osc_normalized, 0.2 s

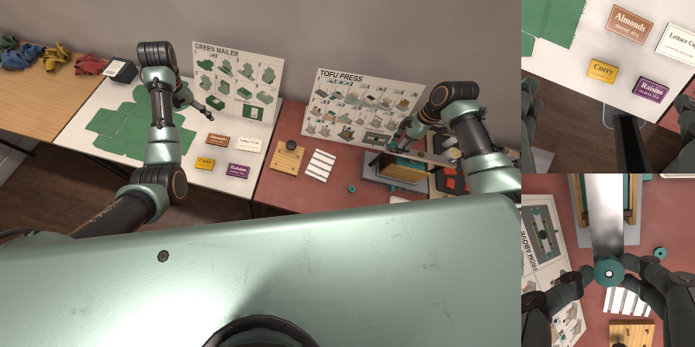R 438 -541 212, 0 0 -100, -92 39 0, 25, tips 0 -22 146, 12 19 147, -12 21 147. L 590 192 266, 0 0 -100, 0 -100 0, 126, tips 0 75 145, 12 -74 147, -12 -74 147. Base. Camera 112 -9 832, 39 -4 -92, -11 -99 0

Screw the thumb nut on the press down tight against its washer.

[-0.003, -0.006, -0.002, 0.000, 0.001, -0.417, 0.85, 0.000, 0.005, -0.010, 0.000, 0.000, -0.006, 0.000, -0.007, -0.007, 0.000, 0.000, 0.000, 0.000, 0.000, 0.000, -1.00, 0.000, 0.000, 0.000, 0.000, 0.000, 0.000, 0.000, 0.000, 0.000, 0.000, 0.000, 0.000]
